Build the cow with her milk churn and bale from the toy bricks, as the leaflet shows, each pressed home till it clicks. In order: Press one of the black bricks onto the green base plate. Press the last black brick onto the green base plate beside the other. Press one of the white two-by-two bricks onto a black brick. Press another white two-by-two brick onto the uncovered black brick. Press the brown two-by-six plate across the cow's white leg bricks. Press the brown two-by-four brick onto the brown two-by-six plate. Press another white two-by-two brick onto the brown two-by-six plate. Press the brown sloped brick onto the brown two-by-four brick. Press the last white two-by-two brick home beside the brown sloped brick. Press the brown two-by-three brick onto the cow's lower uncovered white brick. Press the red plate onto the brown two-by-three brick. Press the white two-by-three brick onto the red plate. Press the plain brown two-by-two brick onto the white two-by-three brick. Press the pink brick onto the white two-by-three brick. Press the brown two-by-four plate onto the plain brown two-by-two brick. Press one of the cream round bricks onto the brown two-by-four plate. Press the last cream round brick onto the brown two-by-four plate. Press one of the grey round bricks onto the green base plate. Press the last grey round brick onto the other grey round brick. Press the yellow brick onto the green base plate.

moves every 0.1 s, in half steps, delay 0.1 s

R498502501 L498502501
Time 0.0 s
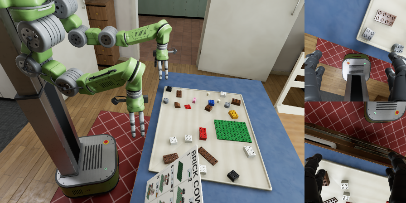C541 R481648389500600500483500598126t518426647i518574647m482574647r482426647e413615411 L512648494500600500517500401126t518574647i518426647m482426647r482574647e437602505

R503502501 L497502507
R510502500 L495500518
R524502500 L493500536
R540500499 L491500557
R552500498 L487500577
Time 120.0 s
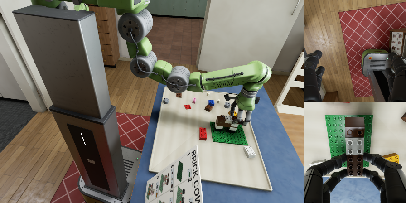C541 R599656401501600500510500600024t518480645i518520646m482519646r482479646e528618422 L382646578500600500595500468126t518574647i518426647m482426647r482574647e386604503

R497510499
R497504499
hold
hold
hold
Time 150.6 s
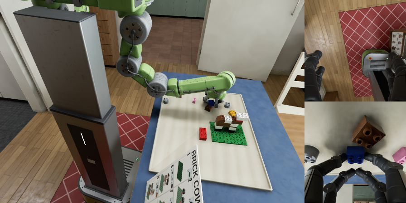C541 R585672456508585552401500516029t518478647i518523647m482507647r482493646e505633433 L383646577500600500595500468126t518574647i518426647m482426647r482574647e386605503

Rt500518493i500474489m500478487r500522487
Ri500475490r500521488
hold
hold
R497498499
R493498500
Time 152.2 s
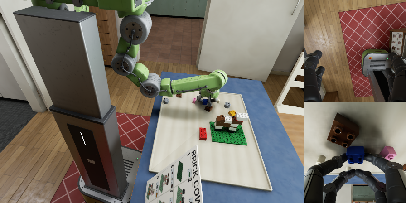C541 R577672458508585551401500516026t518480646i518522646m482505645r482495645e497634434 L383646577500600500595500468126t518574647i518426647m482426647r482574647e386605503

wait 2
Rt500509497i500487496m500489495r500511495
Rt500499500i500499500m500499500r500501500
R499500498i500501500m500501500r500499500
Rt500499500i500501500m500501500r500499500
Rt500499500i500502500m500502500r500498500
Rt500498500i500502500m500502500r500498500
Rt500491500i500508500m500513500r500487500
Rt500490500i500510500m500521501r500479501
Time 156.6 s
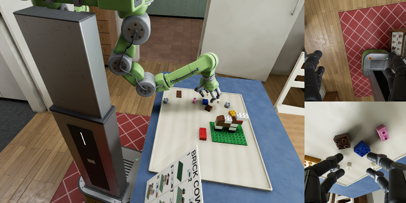C541 R579662450528594518446500584046t518469646i518531647m482531647r482469647e491635437 L382646577500600500595500468126t518574647i518426647m482426647r482574647e386605503

R502502489496538508500
R504502488497538509500
R503502486497538509500
R503504486498538511500
R504504488500538510500
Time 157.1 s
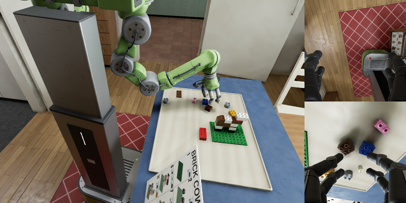C541 R580662447523597504481500598046t518469646i518531647m482531647r482469647e496633438 L383646577500600500595500468126t518574647i518426647m482426647r482574647e386605503

R504504488500538510500
R504506488500538510500
R503506486500538510500
R503506486501538509500
R503506486501538509500
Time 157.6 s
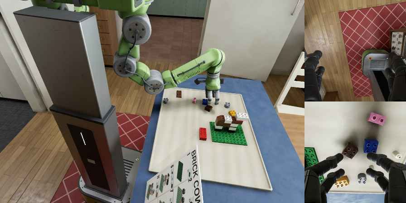C541 R581662444514599497515500599046t518469646i518531647m482531647r482469647e501632438 L383646577500600500595500468126t518574647i518426647m482426647r482574647e386605503

R503508486504538509500
R503508486504538509500
R503510486504538509500e519482496
R503512486504538509500e517480496
R503516486506538508500
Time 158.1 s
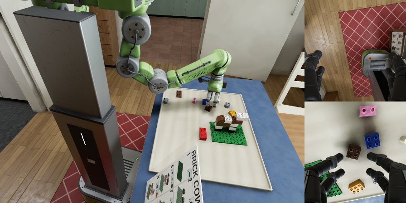C541 R581664440505600497548500588046t518469646i518531647m482531647r482469647e506629438 L383646577500600500595500468126t518574647i518426647m482426647r482574647e386604503

R502522489504534507500
R500524490503526505500
R500516493502516503500
Re497488499
R500502500
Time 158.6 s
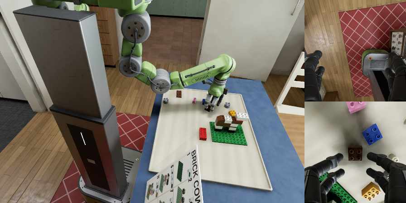C541 R582668438499600500567501574046t518469646i518531647m482531647r482469647e508630437 L383646577500600500595500468126t518574647i518426647m482426647r482574647e386604503

hold
hold
R499514498t500503500i500497500m500497500r500503500
R501526497t500505500i500495500m500495500r500505500
R501530497i500495500m500495500r500505500
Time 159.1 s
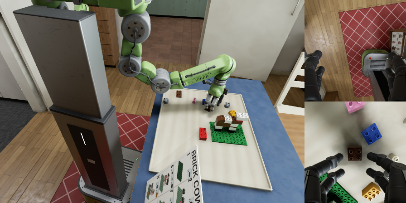C541 R582669438499600500567501574045t518470646i518531647m482531647r482469647e508630437 L383646577500600500595500468126t518574647i518426647m482426647r482574647e386604503

R499522498t500505500i500495500m500495500r500505500
Rt500505500i500495500m500495500r500505500
R499504498t500505500i500495500m500495500r500505500
Rt500505500i500495500m500495500r500505500
Rt501500500i500499500m500495500r500505500
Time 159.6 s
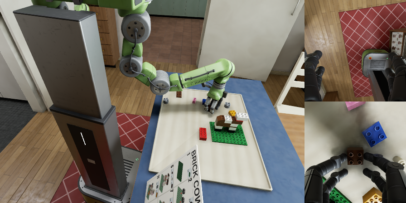C541 R582673438499600500567501574030t518478647i518524647m482523647r482477647e508632437 L383646577500600500595500468126t518574647i518426647m482426647r482574647e386604503

Rt500499500m500495500r500505500
Rm500495500r500505500
Rm500495500r500505500
Rm500495500r500505500
Rm500495500r500505500
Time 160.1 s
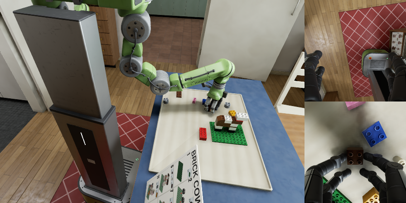C541 R582673438499600500567501574030t518477647i518523647m482515647r482485647e508632437 L383646577500600500595500468126t518574647i518426647m482426647r482574647e386604503

Rm500495500r500505500
Rm500495500r500505500
Rm500494500r500505500
Rm500494500r500505500
Rt500506498i500491497m500492496r500507496
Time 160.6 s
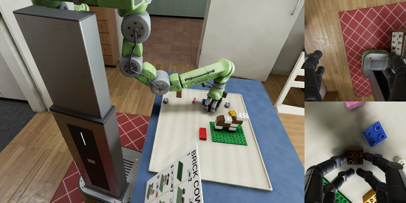C541 R582673438499600500567501574030t518477647i518523647m482508647r482492647e508632437 L383646577500600500595500468126t518574647i518426647m482426647r482574647e386604503

Rt500519493i500473489m500477486r500524486
Rt500530486i500459478m500464473r500537473
Rt500533482i500456473m500461468r500540468
hold
Ri500456473m500461469r500539469
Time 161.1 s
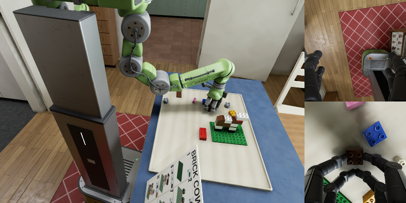C541 R582673438499600500567501574025t518480646i518521646m482504645r482495645e508632437 L383646577500600500595500468126t518574647i518426647m482426647r482574647e386604503

R499500498t501531483
R503484493502498499500t501531484
R507464486502494499500
R517440469500486500500
R528426452500478500500
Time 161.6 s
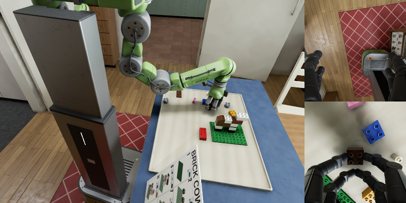C541 R583668436500600500564500576024t519480646i518521646m482504645r482495645e510628436 L383646577500600500595500468126t518574647i518426647m482426647r482574647e386604503

R538422438500472500500
R539424430500470500500
R543428425500466500500
R546432422499464498500
R548440421499464498500
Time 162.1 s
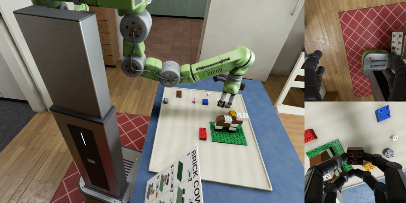C541 R593648420500600501542500591024t519480646i518521646m482504645r482495645e523611429 L383646577500600500595500468126t518574647i518426647m482426647r482574647e386604503

R547452420497464499500
R543472425497466499500
R535494438499472498500
R523514460499482498500
R511524480499490498500
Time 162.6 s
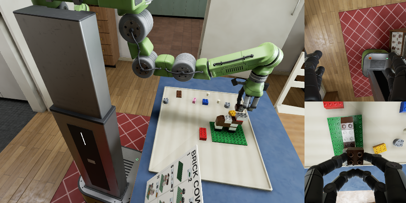C541 R604640402499600500515500599024t519480646i518521646m482504645r482495645e534602421 L383646577500600500595500468126t518574647i518426647m482426647r482574647e386604503

R503518493
hold
R497502499
hold
Rt499531484i501455473
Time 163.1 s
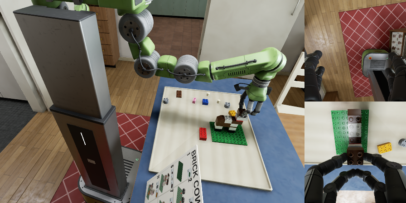C541 R605643400500600500512500599024t519480646i518521646m482504645r482495645e534603421 L383646577500600500595500468126t518574647i518426647m482426647r482574647e386604503

R497504499500496500500i501455473
R496504501500494500500i501455473
Ri502455473
R497502499i502455473
R499506498i502455473
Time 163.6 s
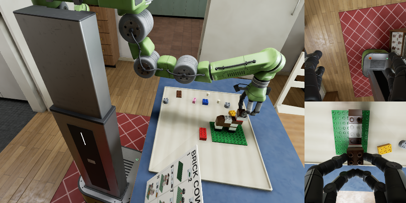C541 R605643400500600500510501600024t518480646i518521646m482504645r482495645e534604421 L383646577500600500595500468126t518574647i518426647m482426647r482574647e386604503

R499510498i502455473
R496514498i502455473
R496520498i502456473
R494524499i502456473
R494524499i502456473
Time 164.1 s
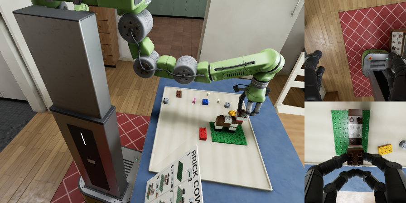C541 R605645400500600499510501600024t518480645i518521646m482504645r482495645e534605421 L382646577500600500595500468126t518574647i518426647m482426647r482574647e386604503

R493522500i502456474
Ri501456474
hold
hold
R497514499t500517493i500475490m500478487r500522487
R499508498t500499500i500499500m500499500r500501500
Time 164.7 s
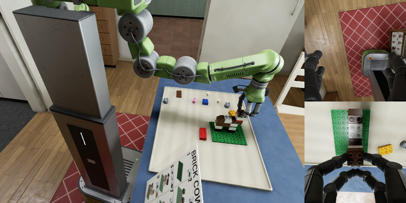C541 R605645400500600499510501600025t518480645i518521646m482505645r482495645e534605421 L382646577500600500595500468126t518574647i518426647m482426647r482574647e386604503

R499504498i500501500m500501500r500499500
Rt500499500i500501500m500501500r500499500
R499502498t500499500i500501500m500501499r500499499
Rt500498500i500502500m500502499r500498499
R498496497t500491500i500509500m500513500r500487500
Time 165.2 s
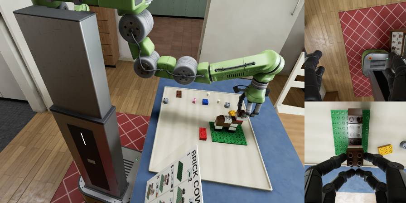C541 R605645401499600500510500600030t518477646i518523646m482507645r482492645e534605421 L383646577500600500595500468126t518574647i518426647m482426647r482574647e386604503

R496492498t500488500i500511500m500521501r500479501
R497486499t500492500i500507500m500519501
R497480499t500499501i500501501m500512501
R499476498t500503501i500497501r500495501
R499476498t500504500i500497500
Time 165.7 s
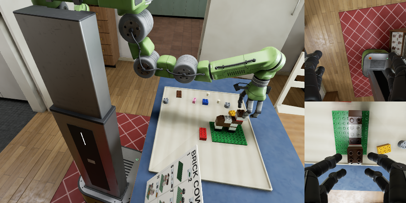C541 R605641400500600499510501600048t518468647i518532647m482529647r482472646e534602421 L383646577500600500595500468126t518574647i518426647m482426647r482574647e386604503

R499486498
R497494499
hold
hold
hold
R501502504 B500500499
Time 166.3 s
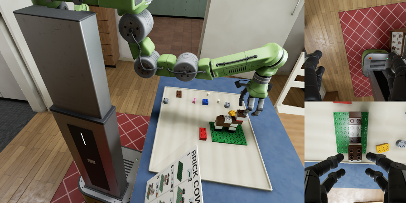C541 R605639401500600500510500600043t518470646i518530646m482529647r482470647e534601421 L383646577500600500595500468126t518574647i518426647m482426647r482574647e386604503

R501502512502498499500 B499500496
R502502521502496499500 B497500493
R503502529500496500500 B495500490
R506500537500496500500 B495500488
R507500546500494500500 B494500486
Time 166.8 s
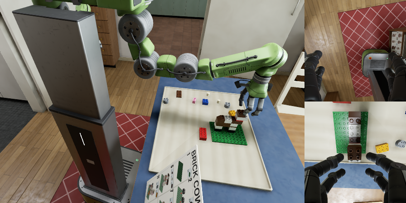C541 R605639401500600500510500600043t518470646i518530646m482529647r482470647e534601419 L386646577500600500594500466126t518574647i518426647m482426647r482574647e388604503

R507500553500492500500 B493500484
R510502561500492500500e505490525 B492499481
R511502565502492499500e506490527 B491499479
R511502570502492499500e507492529 B490500478
R511502573502490499500e509496530 B490500477
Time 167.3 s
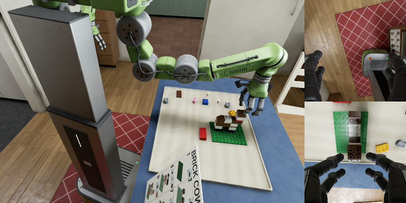C541 R605639401500600500509500600043t518470646i518530646m482529647r482470647e533601415 L395646576500600500591500460126t518574647i518426647m482426647r482574647e391604501

R510500575500490500500e510494532 B490500476
R511500580500490500500e511492534 B490500475
R513500580500490500500 B490500475
R512500579502490499500 B490499476
R512502574502492499500 B490499477
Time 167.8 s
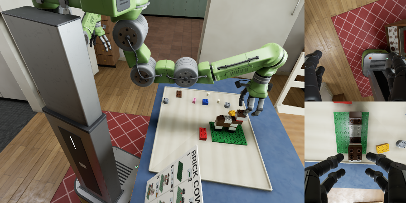C541 R605639401500600499509501600043t518470646i518530646m482529647r482470647e532601410 L406646573500600500588500452126t518574647i518426647m482426647r482574647e396604499

R511502573502492499500 B490500477
R510500568502492499500 B491500478
R508500565502492499500 B491500479
R509500559500492500500 B492500481
R509502552500492500500 B493500484
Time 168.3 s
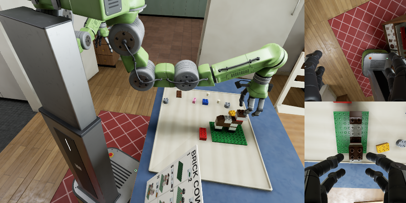C541 R604639400500600500510500600043t518470646i518530646m482529647r482470647e531601404 L415646570500600500584500445126t518574647i518426647m482426647r482574647e400604497

R506500544 B494500486
R503500537502496499500 B495499488
R504500527 B496500491
R502500518500498500500 B498500494
R500502510500498500500 B499500497
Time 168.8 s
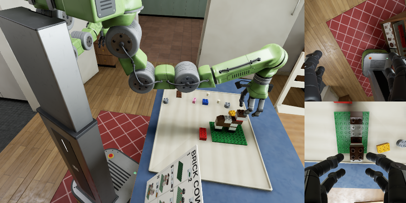C541 R605639399500600500510500599043t518470646i518530646m482529647r482470647e531601402 L420646568500600500581500442126t518574647i518426647m482426647r482574647e401604496

hold
hold
hold
hold
R490490507500490500500t500498501i500502501m500502500r500498500
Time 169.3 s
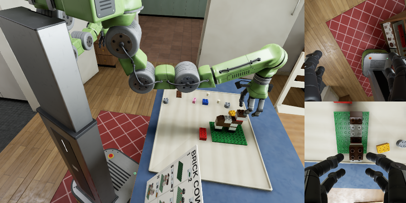C541 R605639400500600500510500600043t518470646i518530646m482529647r482470647e531601402 L420646568500600500581500442126t518574647i518426647m482426647r482574647e402604496

R484480516500478500500
R480480523500468500500i500501500
R475488527500462500500
R473496528500460500500
R473500528500460500500
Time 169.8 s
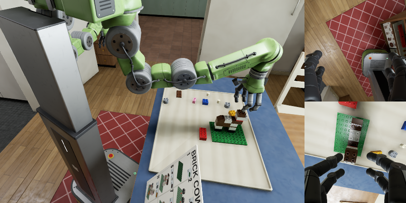C541 R600635405500600500482500598046t518468647i518531647m482531647r482469647e526598404 L420646568500600500581500442126t518574647i518426647m482426647r482574647e402604496

R474504530500460500500
R476504529500460500500
R476506529501460502500
R473506528501460502500
R473508528500462500500
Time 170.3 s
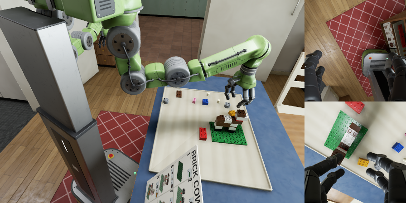C541 R594636413500600500449500586046t518468647i518531647m482531647r482469647e520598407 L420646568500600500581500442126t518574647i518426647m482426647r482574647e402604496

R473510528500462500500
R475512527500460500500
R475512527500460500500
R476512529500460500500e480488509 Le501496502
R476512529500460500500e482494510
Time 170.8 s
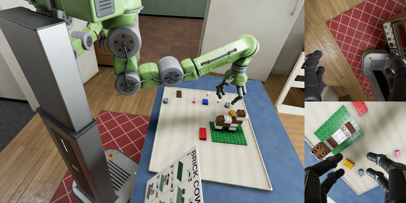C541 R588638420501600500424500565046t518468647i518531647m482531647r482469647e515599409 L420646568500600500581500442126t518574647i518426647m482426647r482574647e402604496

R473512528501460502500e485506510
R473514528501460502500e485512510
R475512527500460500500e484508508
R475514527500460500500
R473516528500462500500
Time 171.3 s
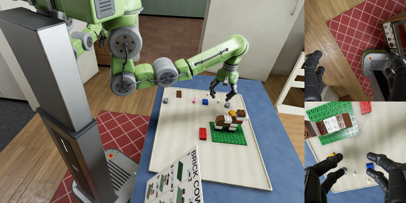C541 R582641427500600500406500534046t518468647i518531647m482531647r482469647e510602412 L420646568500600500581500442126t518574647i518426647m482426647r482574647e402605496

R476516529500462500500
R475516527500460500500
R475516527501460502500
R474516530501460502500
R475518527500460500500
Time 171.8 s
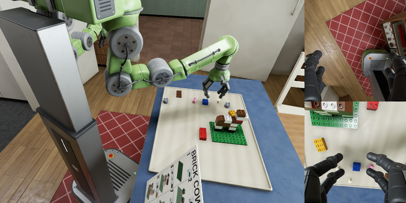C541 R576645435500600500400500500046t518468647i518531647m482531647r482469647e505603413 L420646568500600500581500442126t518574647i518426647m482426647r482574647e402605496

R475518527500460500500
R475518527502462499500
R475520527500462500500
R475520527500460500500
R476520529500460500500
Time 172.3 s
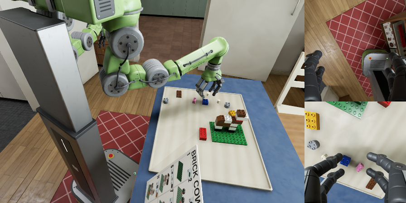C541 R570649442500600500406500465046t518468647i518531647m482531647r482469647e500605414 L420646568500600500581500442126t518574647i518426647m482426647r482574647e402605496

R476522529500460500500
R475522527501460502500
R475522527503460501500
R475524527502460499500
R473526528500460500500
